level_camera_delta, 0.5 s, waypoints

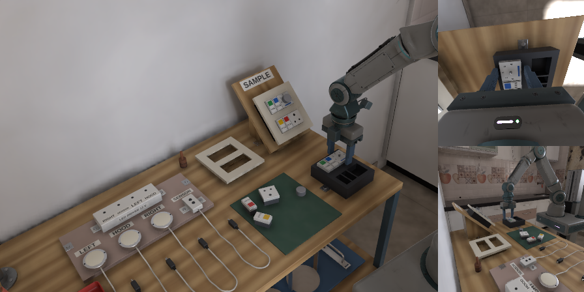R 285 830 992, 0 100 0, 59 0 -81, 57. Base. Camera 886, -6 61 79, 100 9 0

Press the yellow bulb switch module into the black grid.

R444469453500489500500 B500500500
